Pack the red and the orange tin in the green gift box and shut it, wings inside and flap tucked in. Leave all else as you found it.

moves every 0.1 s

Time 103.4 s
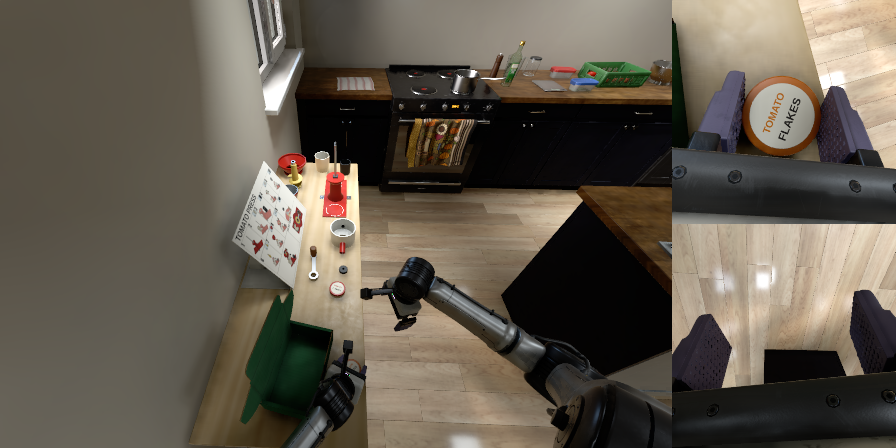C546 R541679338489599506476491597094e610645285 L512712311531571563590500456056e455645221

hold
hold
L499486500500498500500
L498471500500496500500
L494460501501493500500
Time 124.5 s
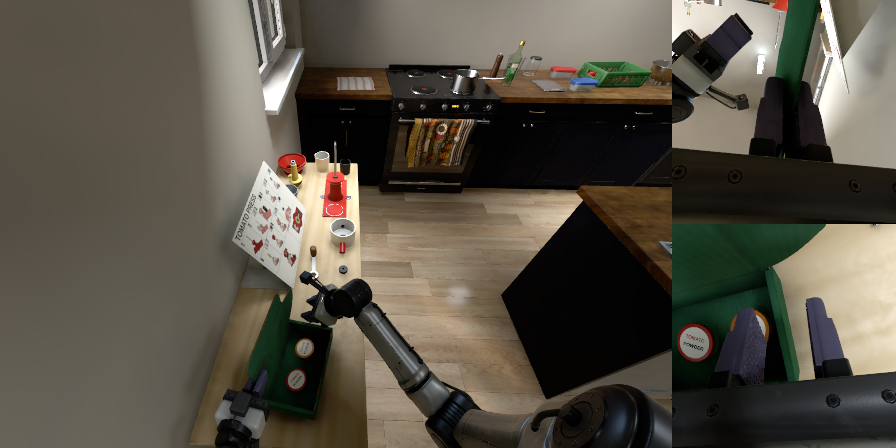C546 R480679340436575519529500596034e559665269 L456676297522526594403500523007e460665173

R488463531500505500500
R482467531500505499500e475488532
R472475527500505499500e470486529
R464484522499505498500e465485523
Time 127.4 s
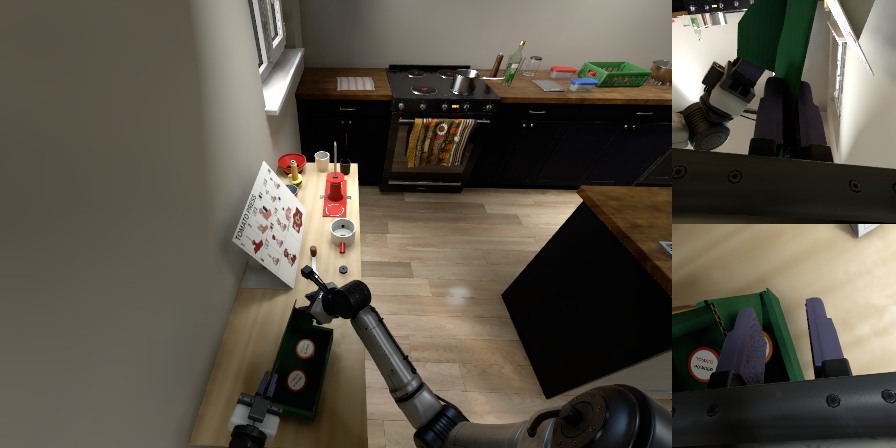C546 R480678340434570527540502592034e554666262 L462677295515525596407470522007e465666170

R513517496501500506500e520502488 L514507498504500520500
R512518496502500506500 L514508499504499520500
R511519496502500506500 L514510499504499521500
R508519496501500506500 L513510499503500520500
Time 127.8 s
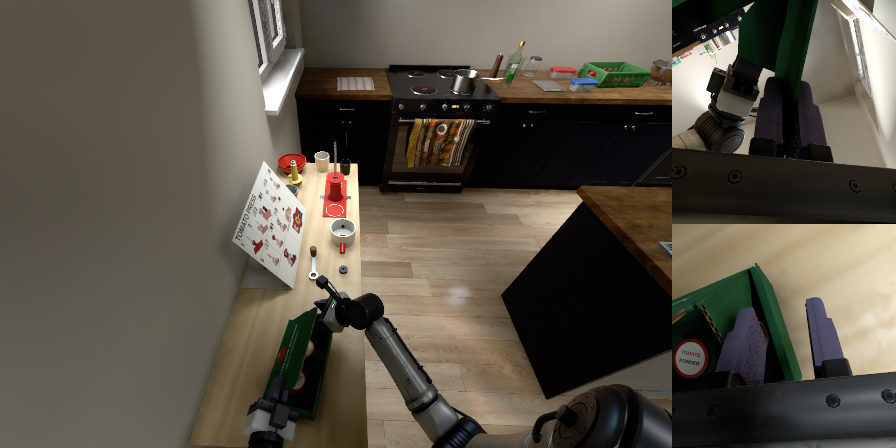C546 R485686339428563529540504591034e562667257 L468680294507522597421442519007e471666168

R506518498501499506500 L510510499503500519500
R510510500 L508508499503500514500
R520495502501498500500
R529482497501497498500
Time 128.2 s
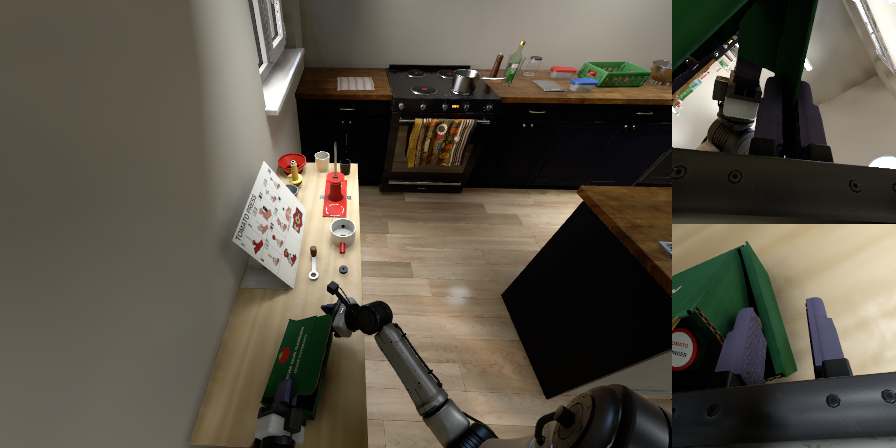C546 R491689338424559528538505592034e568667255 L471683293503519598434427516007e474667167

R533476486500496497500
R530474475500495496500
R526472470500495496500
R520469469500495496500e526495487 L500501500
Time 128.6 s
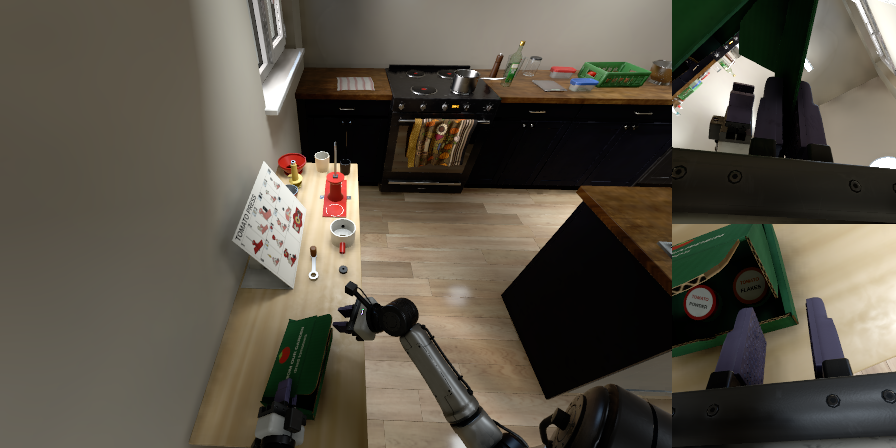C546 R504678329426563524533503595034e580665250 L471683293503519598433427516007e474667167

R513466468500495496500e520496492
R502465470499495496500e509499498
R490464473499495495500
R478467476499496493500
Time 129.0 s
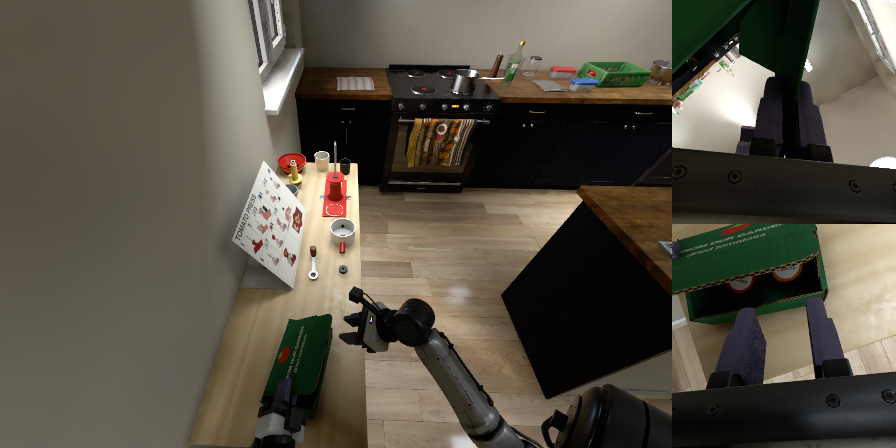C546 R505662316429568518526501597034e584664249 L471683294503519598433427516007e474667167

R468473478499497493500
R462483478499497494500e451507503
R459495478499497495500e450505493
R460506480499498496500
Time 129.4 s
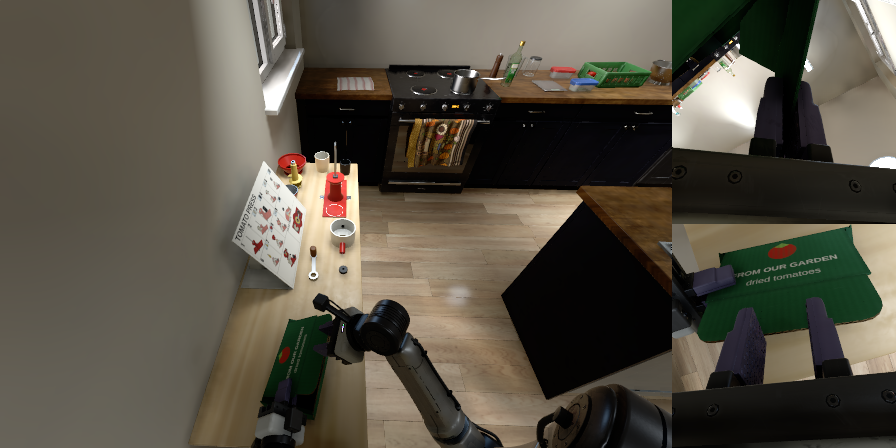C546 R490655306435575514522500598034e566667251 L471683294503519598433427516007e474667167

R468514485500499497500e471500483
R479513490500499499500e477499479
R490506494e488499487
hold
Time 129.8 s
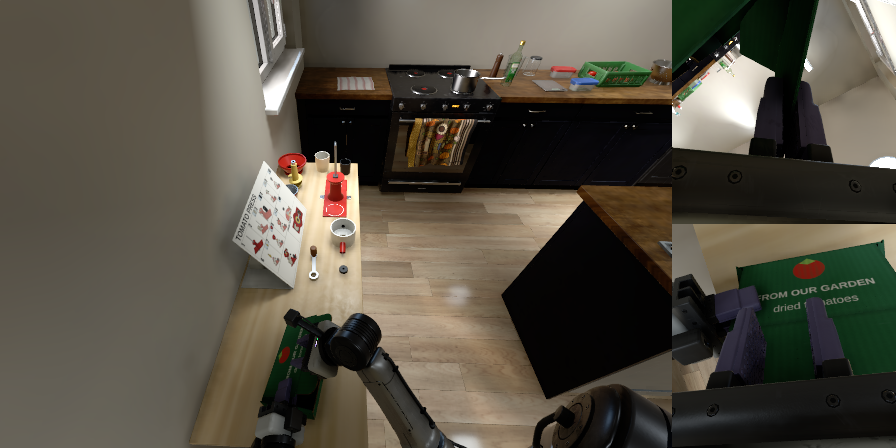C546 R480659302437577513520500598034e557667245 L471683294503519598433427516007e474667167

hold
hold
hold
R508509498
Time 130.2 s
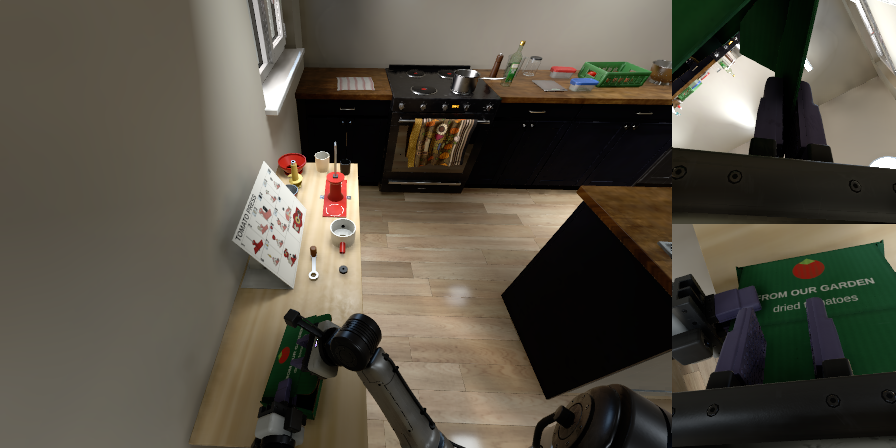C546 R480660302437576513520500598034e557667244 L471683294503519598433427516007e474667167

R517517497
R521521495
R520520495 L501501500500500501500
R518523496 L501501500500500503500
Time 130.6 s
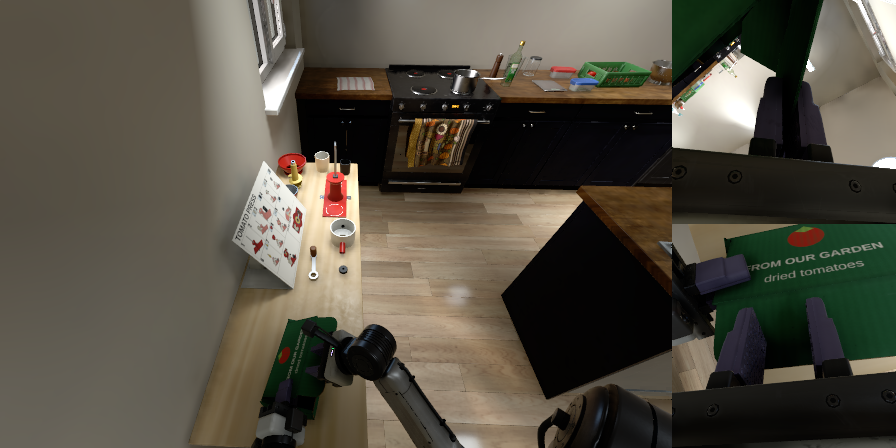C546 R488668300436576513520500598034e566666238 L472684293503520598435426517007e474667167

R514527497 L501501500501500504500
R508529499e516497491 L501501500502500504500
R503531499e511498494 L501501500502499505500
R500531500e506499495 L501501500502499505500
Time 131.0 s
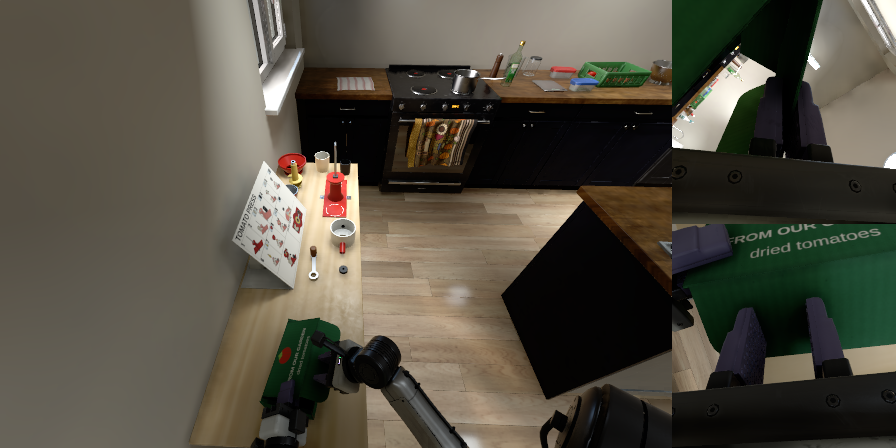C546 R491680299437576513520500598034e573665234 L472685293501518598441421515007e475667167

R497530500e501499497 L502502499501500504500
R490525501e495500500 L501501499501500502500
R487520502e491501503 L501500500501500501500
R492517501e494501502 L503500500502500502500
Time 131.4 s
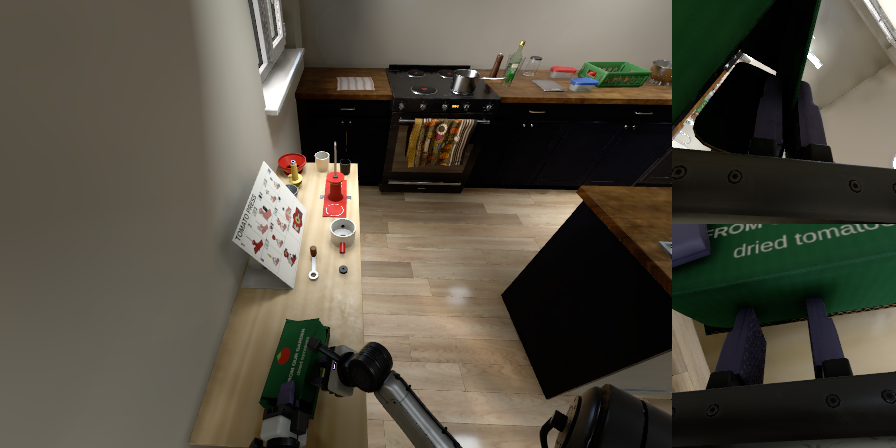C546 R488690300437576513520500598034e572665234 L472685293500517599445417514007e476667167

R497512501e498500500 L505503499502500505500
R501509500e501500499 L506506498501500508500
R502509499e502500499 L506507499501501509500
R502510499e503500499 L506508499502501509500
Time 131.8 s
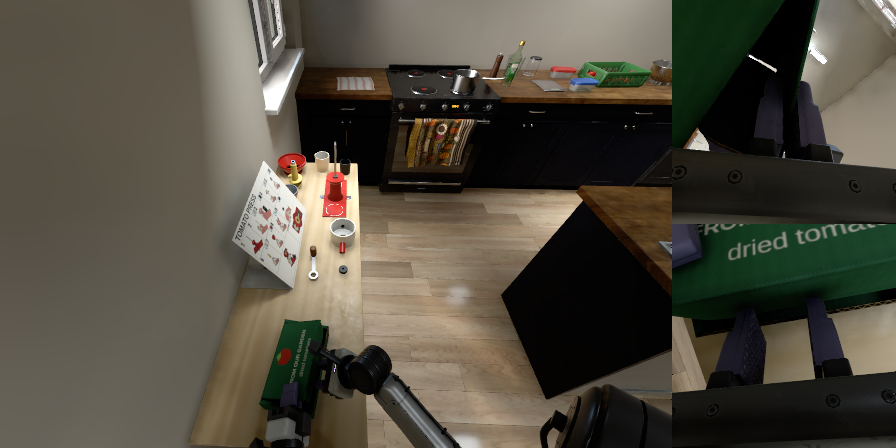C546 R489694300437576513520500598034e573665233 L474687293498514599455411512007e478667167

R502509500 L505507499502501509500
R502505500 L504505499
L503503499500500502500
R498500500
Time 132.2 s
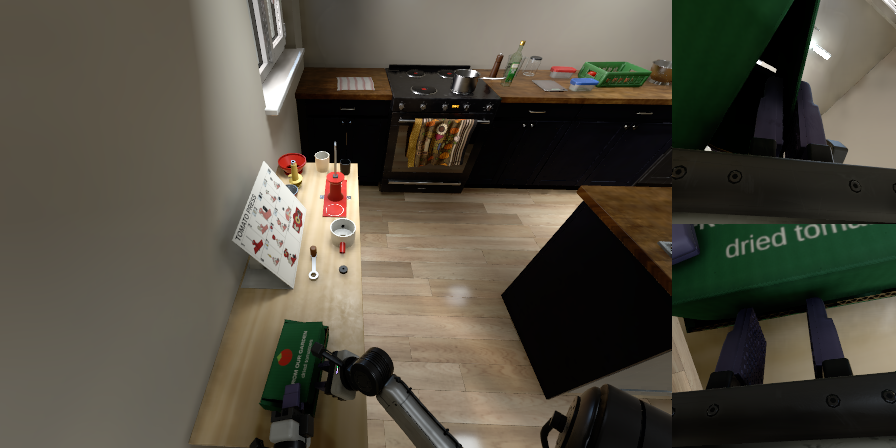C546 R490696299437577513520500598034e574665233 L474689293497512599461408510007e479667167

L502501499
R499498500500500499500
R505489501499500493500
R510481503497500486500
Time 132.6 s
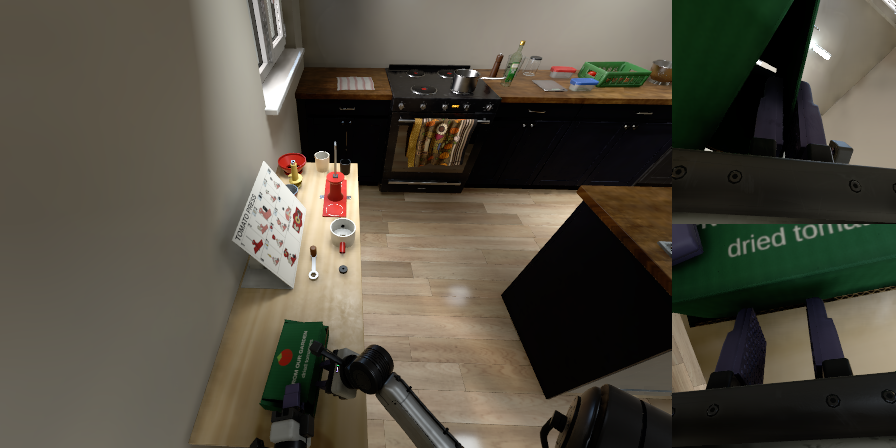C546 R492693300443581512520500598034e574665233 L475689293497512599461408510007e479667167

R510478512497499484500
R506478520497499485500
R503479522497499483500
R499481519497499481500
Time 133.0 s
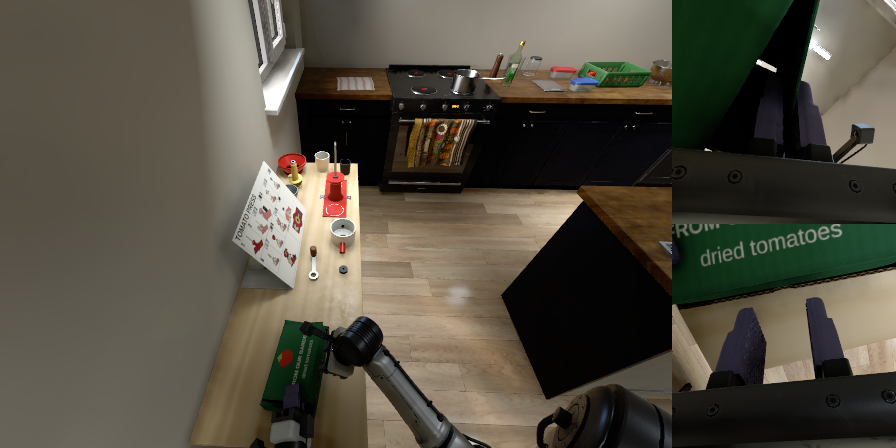C546 R495684307465593507518500598034e566667246 L475689293497513599461408510007e479667167

R489485512496499480500e469499541
R479491506496498481500
R479501503498499487500
R486510501499500493500 L500501500500501500513
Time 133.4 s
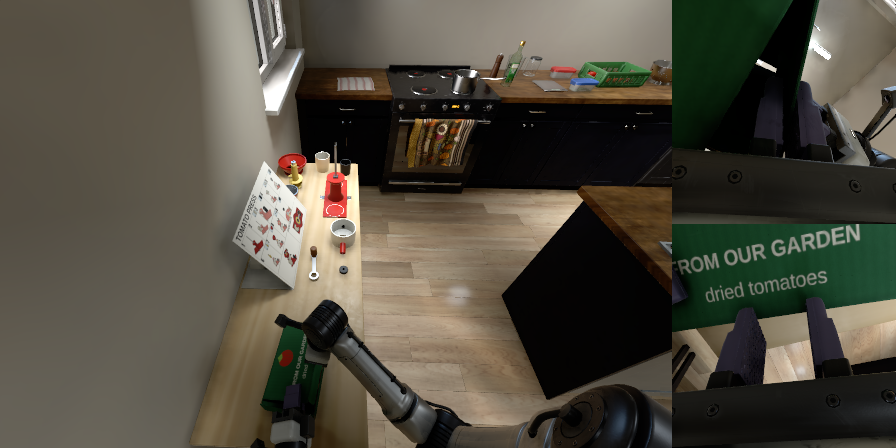C546 R487682310487599502517500599034e553666260 L475689293497513599461408510007e479667167

R495509500
R498503500
hold
L500499499
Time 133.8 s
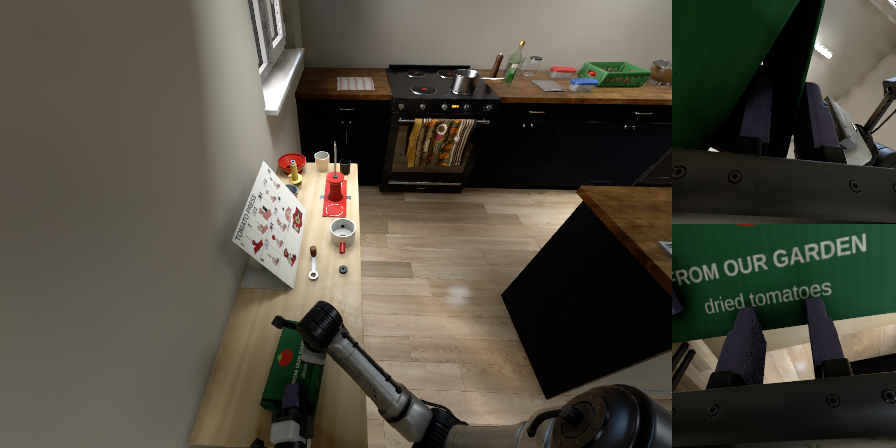C546 R486683310488599502517500599034e551666261 L475689293498513599461408511020e478667167

L497497490
L495496478
L493494465
R501502500 L493490458
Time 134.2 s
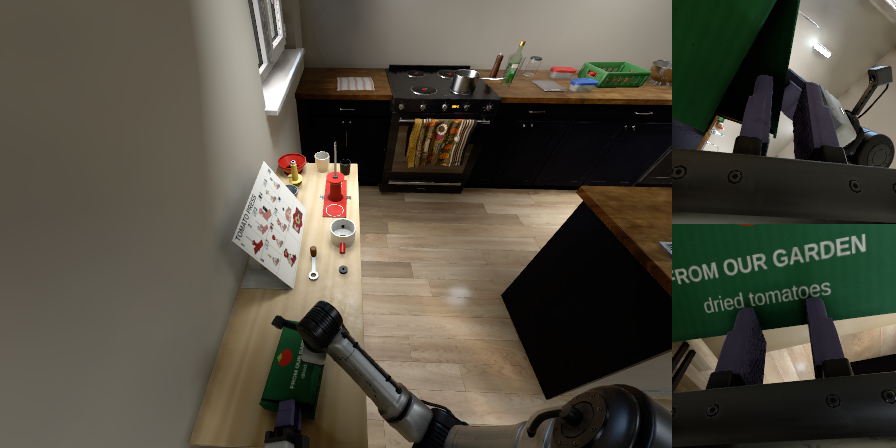C546 R486683310488599502517500599034e551666261 L472687281498513599461408511020e476667158

R503508499 L495486463
R505514499 L497483474
R506517500 L499488487
R505517500
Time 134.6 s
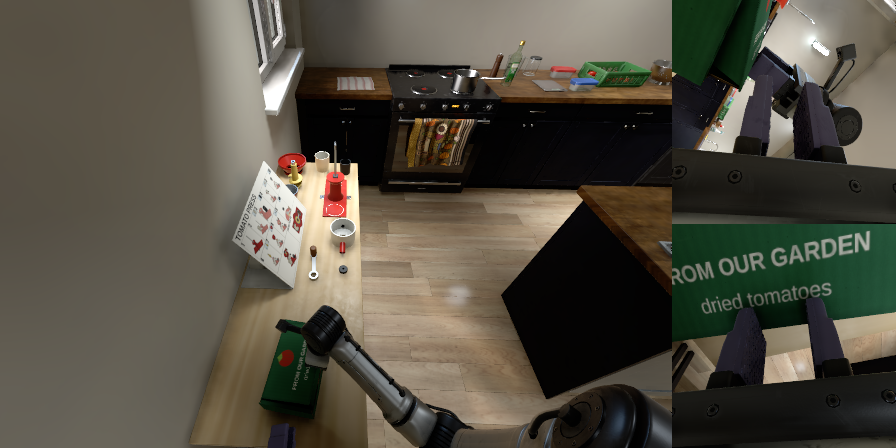C546 R488689310488599502517500599034e554666259 L471682272498513599461408511020e476664145

R504517500
R503517500
R502516499e507501500 L500500500
R501514499e506500501
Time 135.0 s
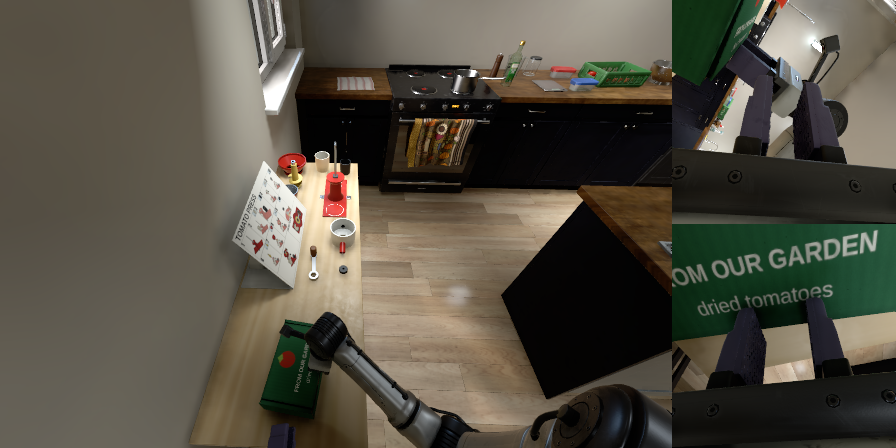C546 R489696310488599502517500599034e556666258 L471682272498513599461408511020e476664145

R500509500e502500499
hold
hold
R500502500
R500500500 L500499498500500500539
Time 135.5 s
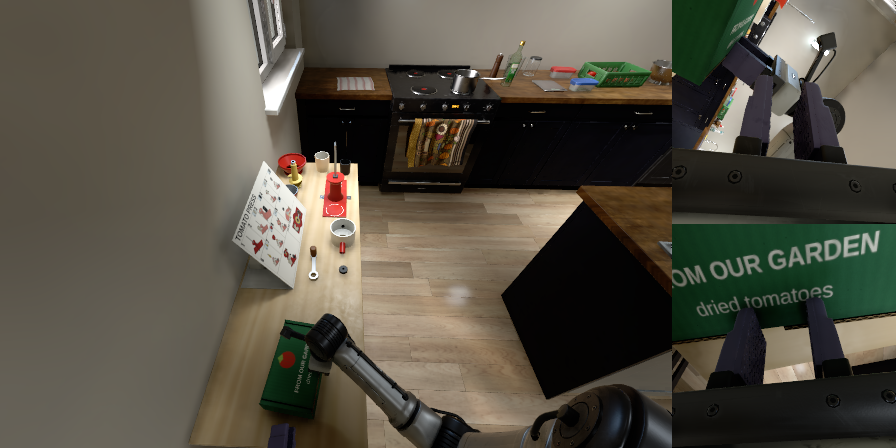C546 R489697310488599502517500599034e557666258 L471682272498513599461408511020e476664145

R500490500 L498493489
R500477499500500501523 L496488478500499500540
R501466497501500508500 L496486474500499500540
R506461493502500514540e512501489 L496487477500500500540
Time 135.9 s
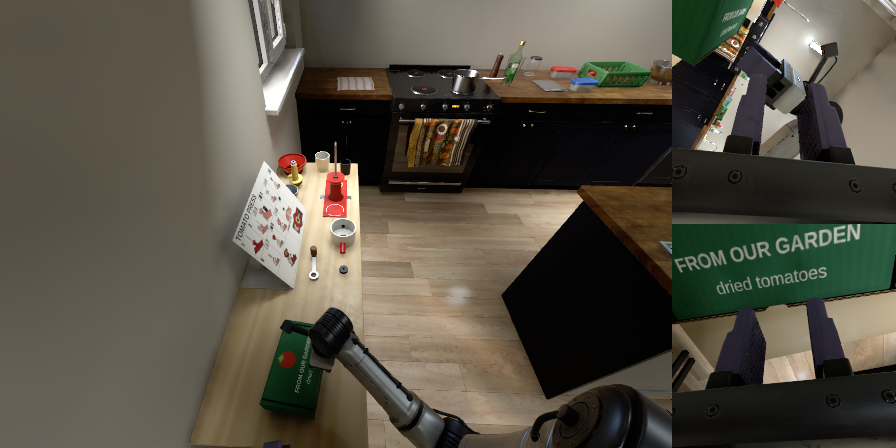C546 R490686309480598503517500599039e557666257 L470677263497513599461408511032e476662137

R513465488503500516540e522502481 L499493487500501500540
R518472484503500517540 L500498496500500500540
R520481482502500514540 L500500500500500500540
R518489484502500511532 L500500500500500500539
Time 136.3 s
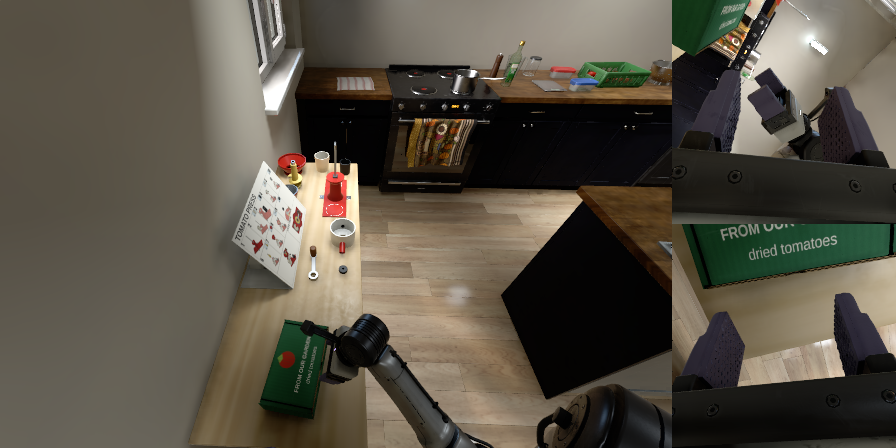C546 R497675302459591507517500599075e567667247 L469675261498513599461408511066e474661134

R510495491
R503499497500500502500
hold
hold
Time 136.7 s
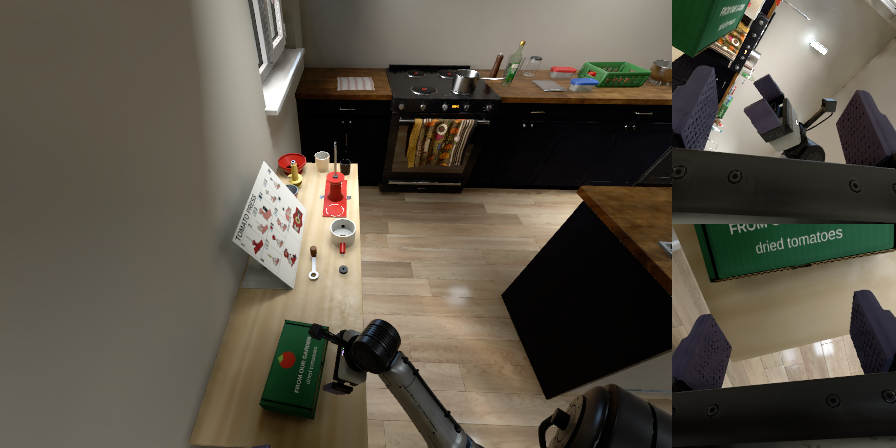C546 R499674300456589508517500599094e570666242 L469675261497513599461408511093e474661134

hold
hold
hold
hold
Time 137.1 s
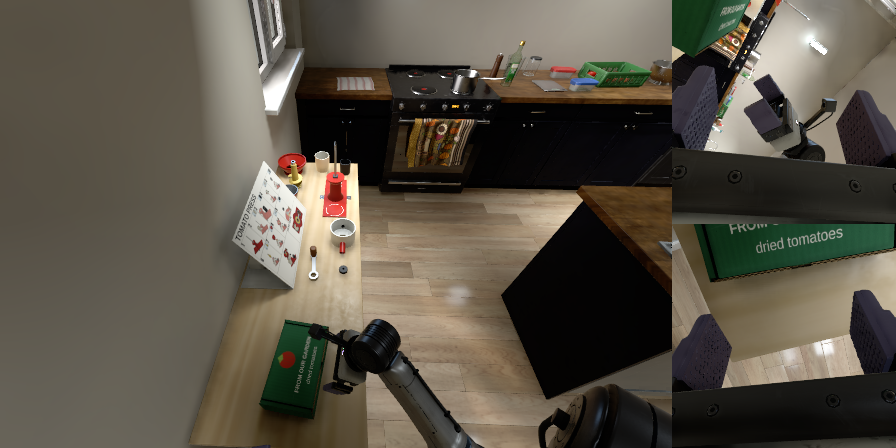C546 R499674300456589508517500599094e570666242 L469675261497513599461408511093e474661134

hold
hold
hold
hold
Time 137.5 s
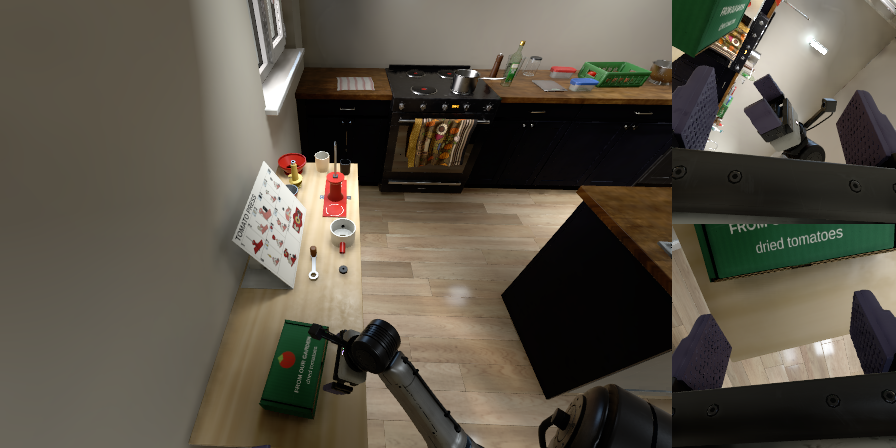C546 R499674300456589508517500599094e570666242 L469675261497513599461408511093e474661134

done
